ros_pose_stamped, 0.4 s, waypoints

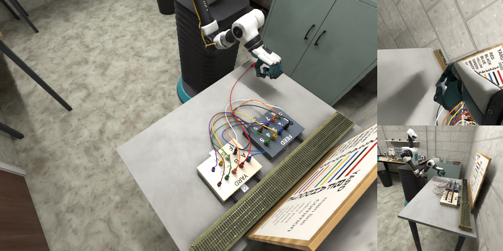R 589 -231 78, 37 -22 -90, 88 40 26, 5, tips 18 32 106, 18 62 108, 6 44 74, -10 40 66, -21 39 60. Base. Camera 829 -791 694, -40 26 -88, 62 78 -5
pose: {position: {x: 0.5889, y: -0.2314, z: 0.0782}, orientation: {x: 0.547, y: 0.808, z: 0.011, w: 0.221}}
gripper: {position: 0.0053}
thumb: {thumb_x: 0.0178, thumb_y: 0.0325, thumb_z: 0.1061}
index: {index_x: 0.0181, index_y: 0.0616, index_z: 0.1078}
middle: {middle_x: 0.0063, middle_y: 0.0439, middle_z: 0.0737}
ring: {ring_x: -0.0102, ring_y: 0.0401, ring_z: 0.0657}
little: {little_x: -0.0213, little_y: 0.0389, little_z: 0.0595}
base: {forward: 0.0000, left: 0.0000, turn_left: 0.000}

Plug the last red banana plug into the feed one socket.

pose: {position: {x: 0.5134, y: -0.1882, z: 0.0550}, orientation: {x: 0.627, y: 0.773, z: 0.100, w: -0.012}}
gripper: {position: 0.0054}
index: {index_x: 0.0181, index_y: 0.0613, index_z: 0.1076}
middle: {middle_x: 0.0063, middle_y: 0.0441, middle_z: 0.0732}
ring: {ring_x: -0.0103, ring_y: 0.0400, ring_z: 0.0657}
little: {little_x: -0.0210, little_y: 0.0398, little_z: 0.0586}
base: {forward: 0.0000, left: 0.0002, turn_left: 0.000}
